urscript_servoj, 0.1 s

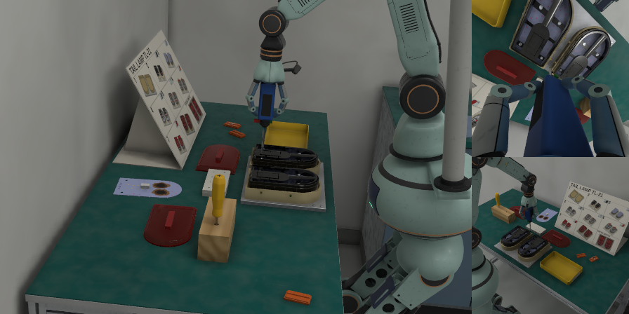R joints 5 7 118 4 47 -102, 387 -26 217, 1 4 -100, -7 100 4, 37, tips 0 -23 143, 26 14 145, -25 12 145. Torso joints 275. Base. Camera 321 1789 871, 7 -91 -40, -99 -10 6
servoj([0.0908, 0.1174, 2.0575, 0.0676, 0.8245, -1.7809])
rq_move(188)
set_thumb([0.000, -0.023, 0.143])
set_index([0.026, 0.014, 0.145])
set_middle([-0.025, 0.012, 0.145])
set_torso([0.275])
set_base([0.000, 0.000, 0.0000])

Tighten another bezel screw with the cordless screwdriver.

servoj([0.1599, 0.1338, 2.0550, 0.0815, 0.8130, -1.8020])
rq_move(214)
set_thumb([0.000, 0.004, 0.127])
set_index([-0.013, -0.009, 0.117])
set_middle([0.014, -0.008, 0.116])
set_base([0.000, 0.000, 0.0001])
